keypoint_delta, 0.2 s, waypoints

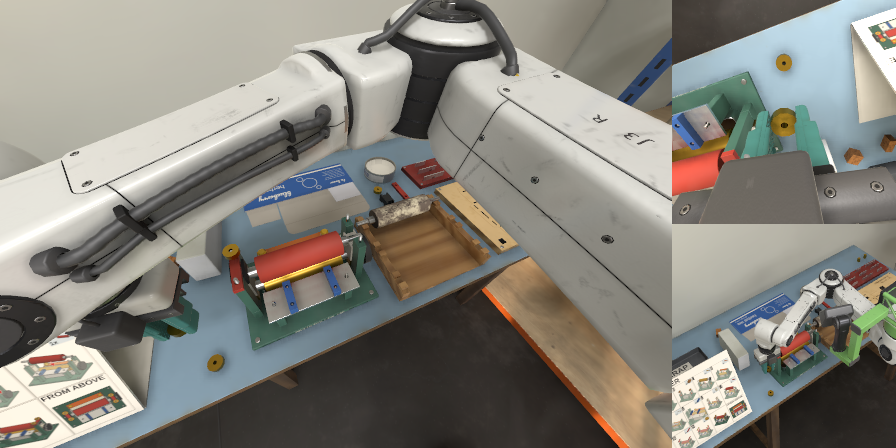R -216 321 92, 0 100 0, -97 0 -25, 24. Base. Head -25 50. Camera 478, 0 76 64, 100 0 0

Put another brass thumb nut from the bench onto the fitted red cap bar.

R517466519472501503527501498 B500500500
